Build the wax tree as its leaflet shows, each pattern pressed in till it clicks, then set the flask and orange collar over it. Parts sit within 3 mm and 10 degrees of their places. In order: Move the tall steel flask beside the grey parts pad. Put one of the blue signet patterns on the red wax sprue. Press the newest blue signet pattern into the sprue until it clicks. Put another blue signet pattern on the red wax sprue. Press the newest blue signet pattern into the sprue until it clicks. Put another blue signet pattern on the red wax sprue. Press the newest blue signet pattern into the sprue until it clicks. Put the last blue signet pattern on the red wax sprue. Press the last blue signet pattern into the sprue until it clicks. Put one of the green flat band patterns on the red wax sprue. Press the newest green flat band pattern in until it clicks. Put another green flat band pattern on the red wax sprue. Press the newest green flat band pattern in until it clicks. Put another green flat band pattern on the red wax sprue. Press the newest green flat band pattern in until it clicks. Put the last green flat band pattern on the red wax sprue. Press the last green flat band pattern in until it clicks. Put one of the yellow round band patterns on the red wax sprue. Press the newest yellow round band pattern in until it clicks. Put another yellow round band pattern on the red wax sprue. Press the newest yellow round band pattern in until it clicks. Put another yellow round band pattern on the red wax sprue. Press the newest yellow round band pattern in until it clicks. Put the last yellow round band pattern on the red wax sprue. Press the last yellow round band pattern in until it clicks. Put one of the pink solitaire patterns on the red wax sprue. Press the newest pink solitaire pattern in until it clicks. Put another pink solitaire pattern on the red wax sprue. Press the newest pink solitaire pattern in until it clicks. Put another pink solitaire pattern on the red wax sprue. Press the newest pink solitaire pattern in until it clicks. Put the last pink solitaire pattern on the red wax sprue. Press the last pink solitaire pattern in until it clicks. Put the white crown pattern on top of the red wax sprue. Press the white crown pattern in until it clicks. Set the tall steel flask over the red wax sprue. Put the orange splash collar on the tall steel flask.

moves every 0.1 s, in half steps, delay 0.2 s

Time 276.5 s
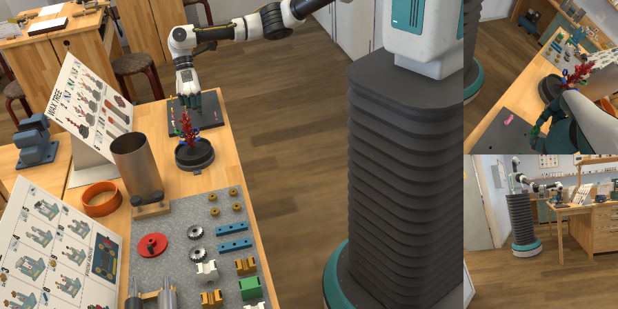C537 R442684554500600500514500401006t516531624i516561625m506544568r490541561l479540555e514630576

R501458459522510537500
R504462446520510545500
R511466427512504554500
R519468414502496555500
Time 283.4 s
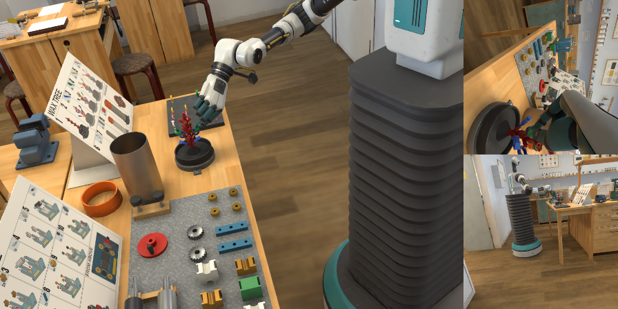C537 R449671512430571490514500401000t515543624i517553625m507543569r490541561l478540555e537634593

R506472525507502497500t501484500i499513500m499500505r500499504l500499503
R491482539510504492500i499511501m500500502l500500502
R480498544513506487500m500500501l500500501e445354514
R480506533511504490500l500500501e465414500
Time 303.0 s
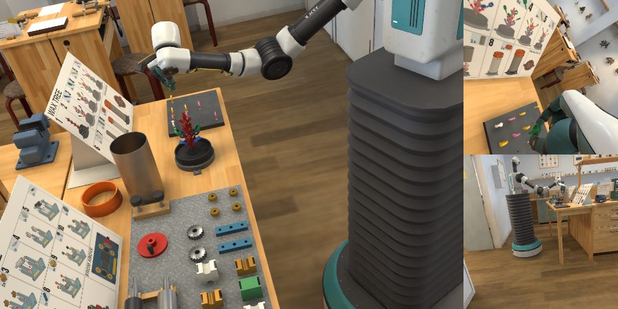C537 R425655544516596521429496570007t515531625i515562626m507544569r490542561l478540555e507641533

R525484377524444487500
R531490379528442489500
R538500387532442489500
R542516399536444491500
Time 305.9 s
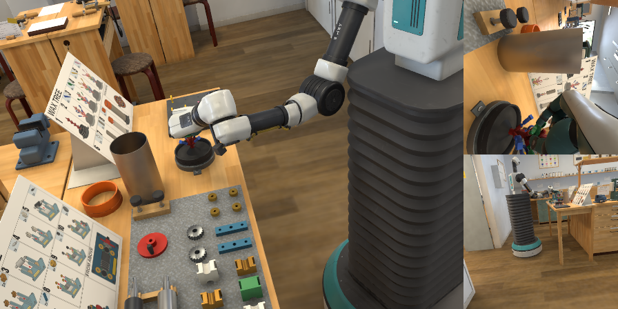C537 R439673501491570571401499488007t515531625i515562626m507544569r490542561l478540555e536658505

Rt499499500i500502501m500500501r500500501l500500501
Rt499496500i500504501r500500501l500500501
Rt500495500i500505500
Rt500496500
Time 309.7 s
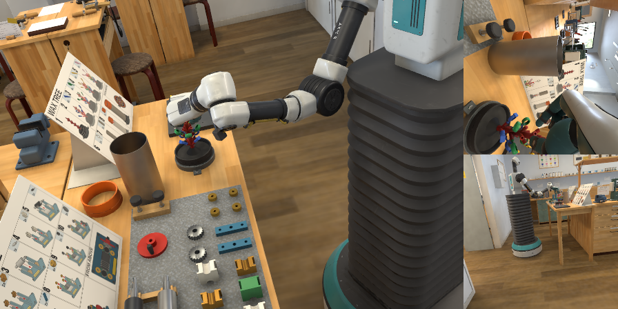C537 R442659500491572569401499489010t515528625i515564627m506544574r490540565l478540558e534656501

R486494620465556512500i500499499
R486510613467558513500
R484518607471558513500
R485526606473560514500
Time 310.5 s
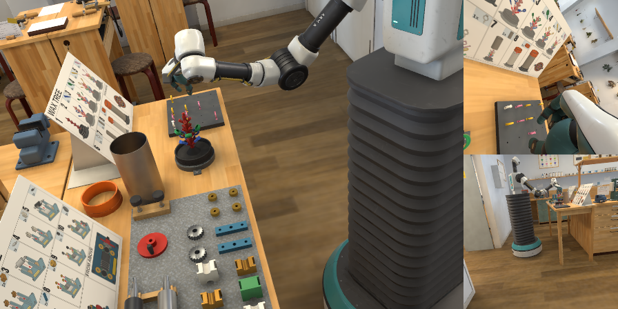C537 R436659543514595527422494562014t515527625i515567625m506544575r490540566l479539559e517651538

R485548591483562520500
R483554586485560521500
R483558574490552517500
R485558556493538512500
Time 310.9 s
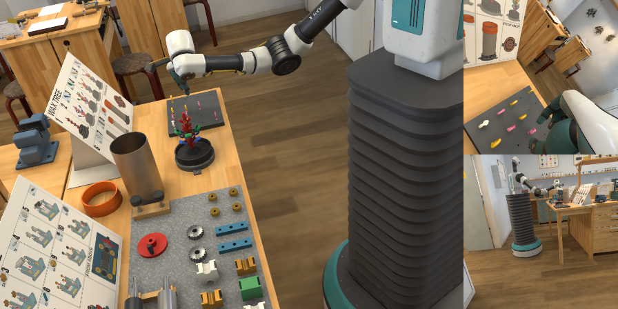C537 R432669562509599508457497590014t515527625i515567625m506544575r490540566l479539559e515646552

R487550534496522507500
R491538515
R496524502501502503500
R501508498
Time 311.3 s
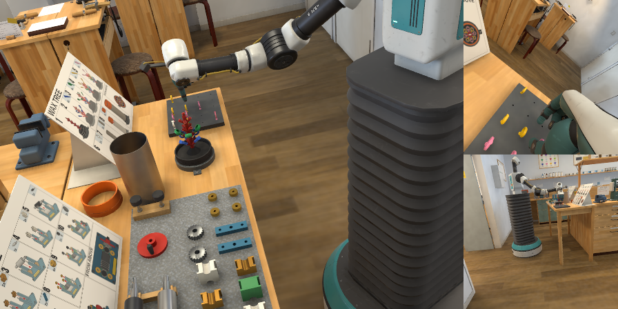C537 R428683575501600500486501599014t515527625i515567625m506544575r490540566l479539559e512643553

hold
hold
R504508498
R504522498
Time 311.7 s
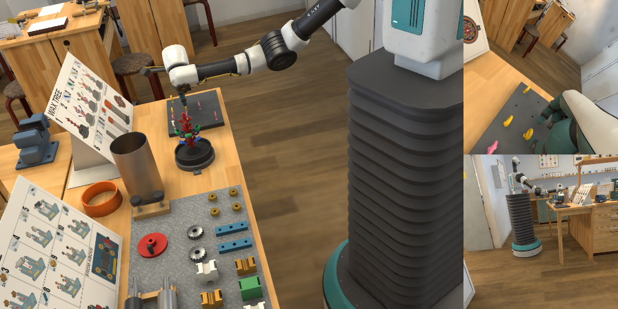C537 R427686575500600500486500599014t515527625i515567625m506544575r490540566l479539559e512644553

R504528498
R503522499t500502500i500499500
R504514498t501506499i501495499m500500499r500500499
R504508498t500501500i500499500m500499500r500501500
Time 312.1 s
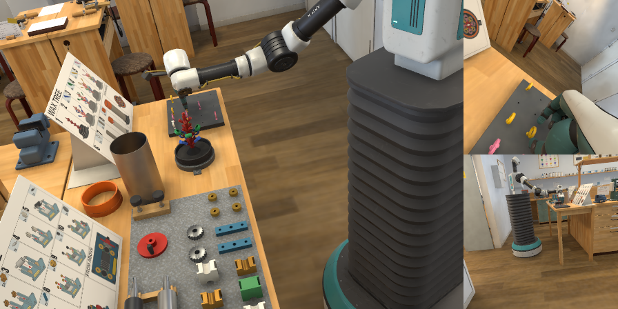C537 R427690575500600500486500599014t515527625i515567625m506544575r490540566l479539559e513644552

R503502499r500500501
Rr500500501
R503496499
Rm500501500
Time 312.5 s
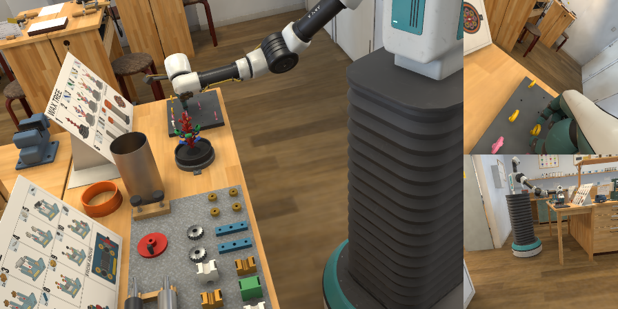C537 R428692575500600500486500599010t515529624i516565625m506543574r490540566l479539559e513645551

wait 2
R505496499
Rt500506500i500495500
R504496500
R504496500t500506500i500495500
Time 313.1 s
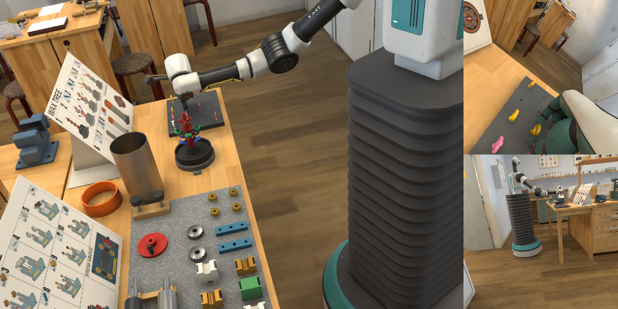C537 R428693574500600500486500599011t515528625i515565625m506544574r490540566l479539559e513645551

Rt500504499i500496499m500500499r500500499
Rt501504498i501495498m500500497r500500497l500500498
hold
Rm500500497r500500497l500500497
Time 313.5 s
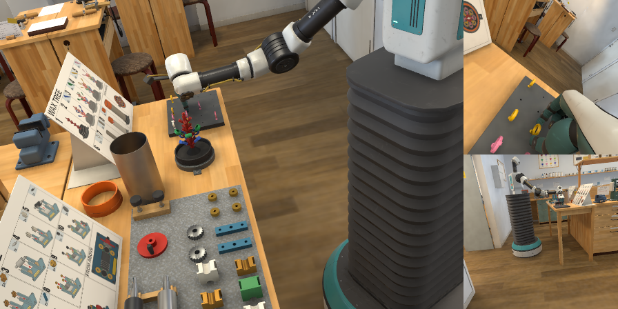C537 R428693575500600500486500599008t515530625i515564626m506544574r490540566l479539559e513645551

Rt500505499i500497499m500500497r500500497
R503494499
R503492499m500500498r500501498l500501499
R503486499
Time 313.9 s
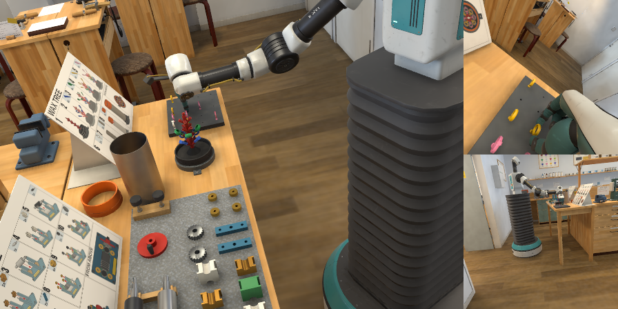C537 R428693575500600500486500599008t515530624i515563625m507544570r490540562l479539556e513645551

R503476499
R504466498500498500500
R506456494499496502500
R510452483496492507500
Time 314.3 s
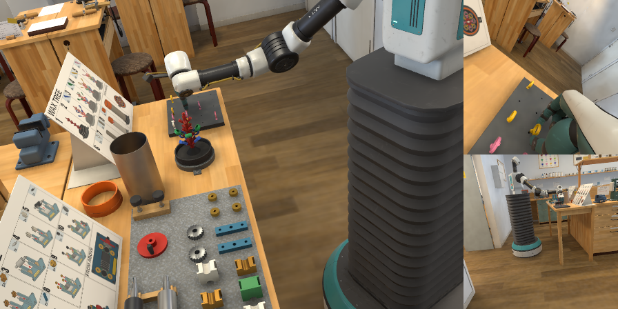C537 R428690575500600500486500599008t515531624i515563625m507544569r490541561l478540555e513645552

R518454466492486514500
R526460448488478521500
R530460434485472526500
R536462424481468531500
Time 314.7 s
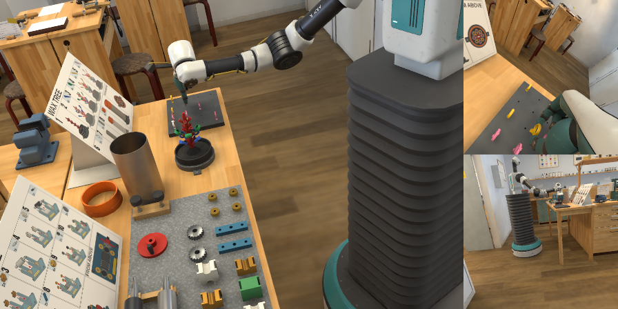C537 R430680568491599495476503597008t515531624i515563625m507544569r490541561l478540555e520647561

R538460413478462536500
R543460405476458537500
R544458400475456538500
R542460399475458538500
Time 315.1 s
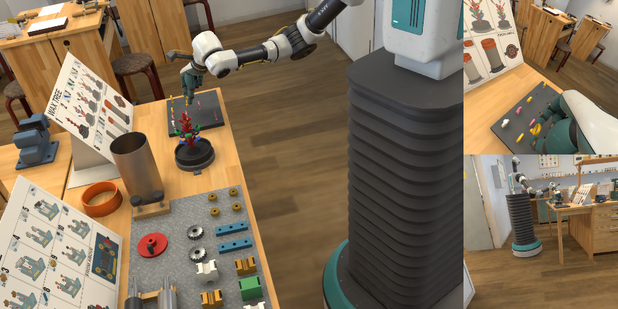C537 R437672550471593477451506587008t515531624i515563625m507544569r490541561l478540555e533647578

R539462400476458537500
R533468406478462533500
R524476421481468528500
R515484441486476520500
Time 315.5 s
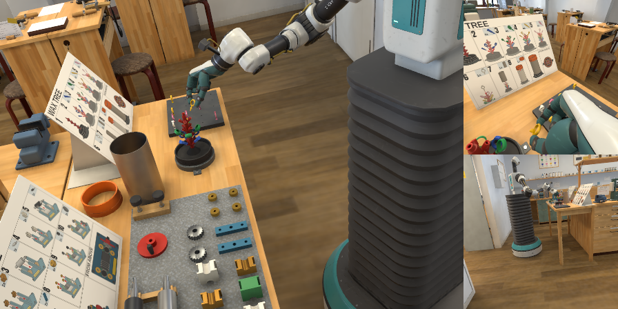C537 R444665532460580455429504570008t515531624i515563625m507544569r490541561l478540555e541643587

R504496463491488511500
R496506479
hold
hold
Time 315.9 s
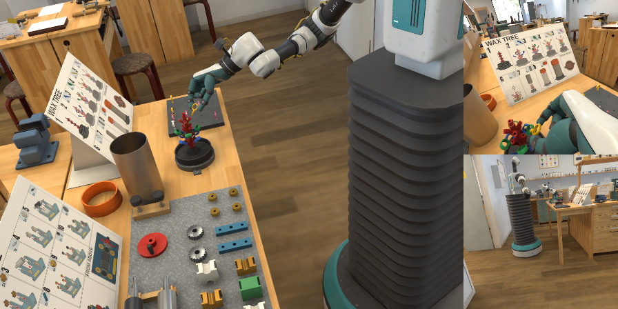C537 R446663521458571443420500560008t515531624i515563625m507544569r490541561l478540555e547649584

hold
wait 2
R500498496
R499500495
hold
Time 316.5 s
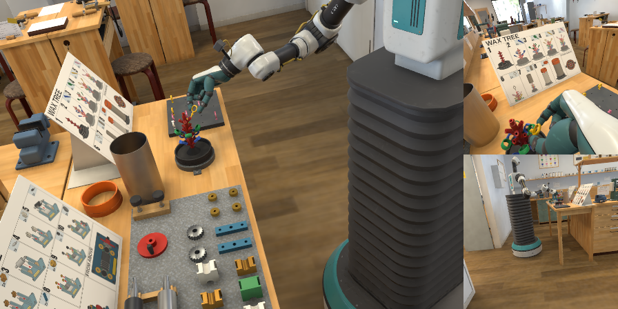C537 R446664521458571443420500560008t515531624i515563625m507544569r490541561l478540555e547650583

hold
hold
R499500495499490495500
R496502491496484488500
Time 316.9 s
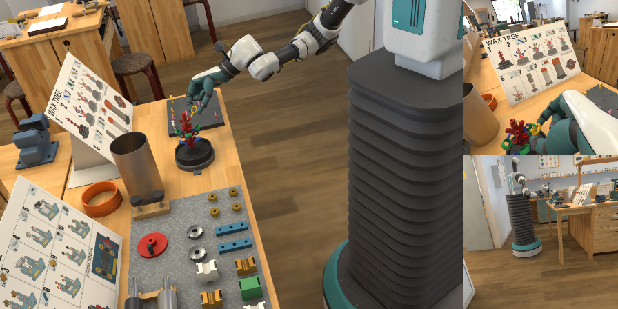C537 R446664521458571443420500560008t515531624i515563625m507544569r490541561l478540555e547651582

R495504492496488491500
R495506492
R496506491
R497504489
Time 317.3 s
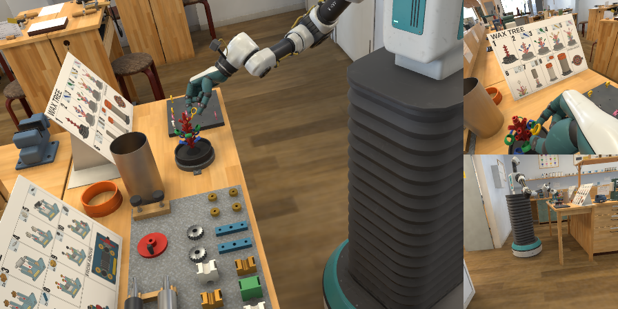C537 R445665520466571439416506554008t515531624i515563625m507544569r490541561l478540555e544646587

R496502491
R497502493
hold
hold
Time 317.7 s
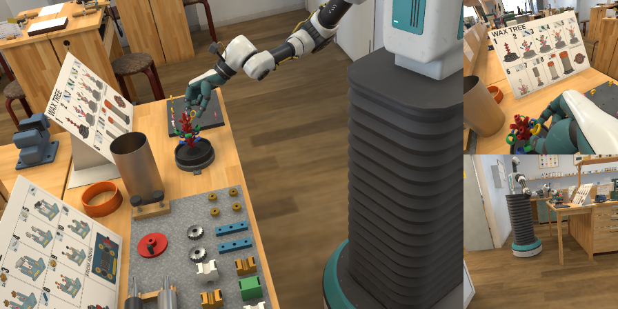C537 R444666518466571439416506554008t515531624i515563625m507544569r490541561l478540555e545649583

hold
R500500496t500508498i501492498m500500499l500500499
R500502493i501493498r500501499
R499502495t500503499i500498499r500500499
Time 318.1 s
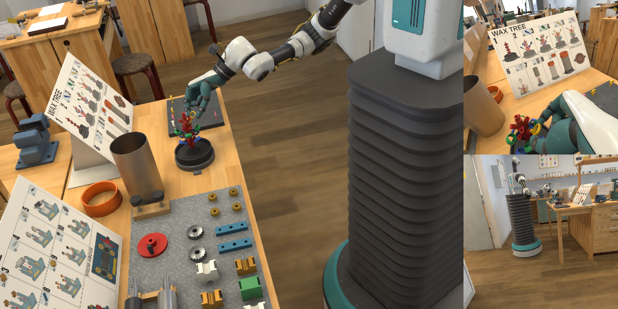C537 R444667518466571439416506554008t515531624i515563625m507544569r490541561l478540555e545650582

Rt501499500i500502500m500500501r500500501l500500501
Rt501496500i500504500r500499501l500500501
Rt500496500i500504500
hold
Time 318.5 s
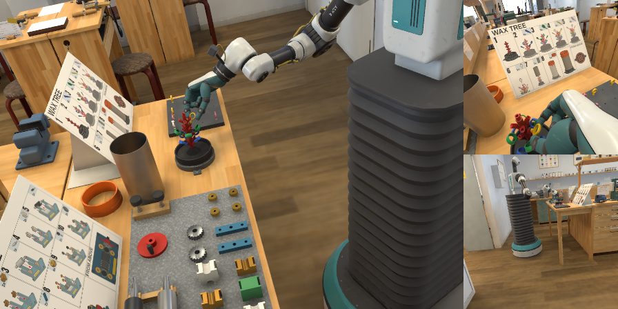C537 R444667518466571439416506554009t514530624i515564625m507544568r490541560l478540555e545651581

R501496498t500498500m500500502r500500502l500500502
R507488504502504504500m500499503
R513480510505510508500t500506500i500497500m499499505r500500505l501499504
R514480511505512508500t500505500
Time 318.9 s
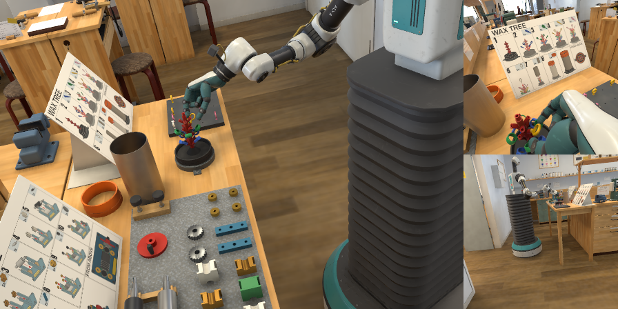C537 R444667518466571439416506554014t515526624i515568625m507544570r490540562l478540556e545651581

R511484509503508507500t500505500i500496500m500500502
Rt500504500i500496500
R501496498t500504500i500496500
Rt500504500i500496500
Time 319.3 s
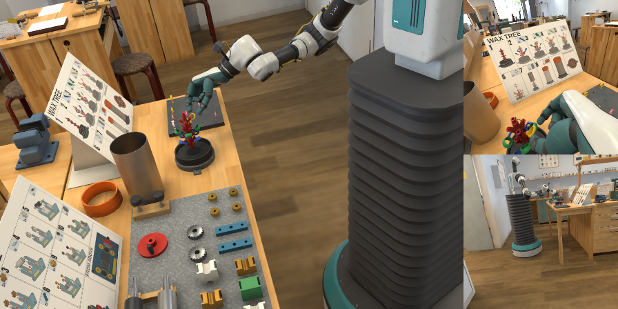C537 R446664521459571443419501559008t515531624i515565625m506543574r490540566l479539560e547651582

R499500495t500504500i500496500
Rt500504500i500496500
R500500496t500504500i501496500
R499502495t500504500i501496500
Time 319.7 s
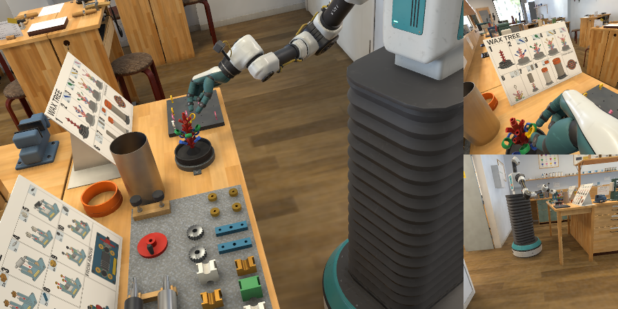C537 R446664521458571443420500559001t515536624i516560625m507543574r490540566l479539560e547651582

R496504491t500504500i501496500
R495506490t500504500i500496500
R495508490i500496500
R495510490t500503499i500498499
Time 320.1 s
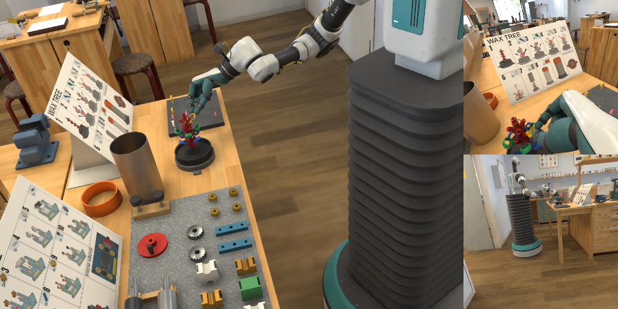C537 R445665520458571443419500559000t515541625i517556625m507543574r490540566l479539560e548653580

R493512489t501508497i501493497m500500499r500500498l500500499
R491512488t501509497i501492497m500500497r500500497l500500497
R493512489t501509497i501490497
Ri502490497m500500497r500500497l501500497
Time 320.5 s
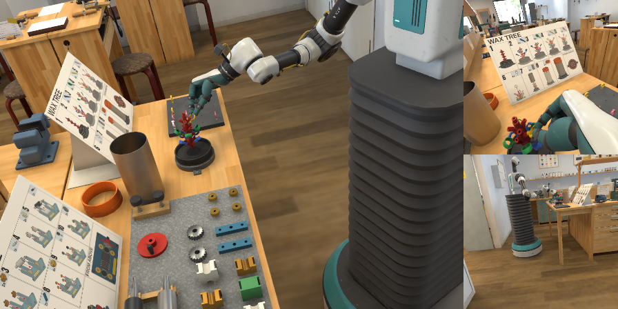C537 R445665519457571443420499560000t515542624i516555626m507543574r490540566l479539560e548655577

Rt502511496i502489496m500500497r500500497
Rt502512496i502488496m500500497l501501498
R497506493t501513495i502487495m500500497r499500497l500501498
R503496502t502515495i503486495m500501498r499501498
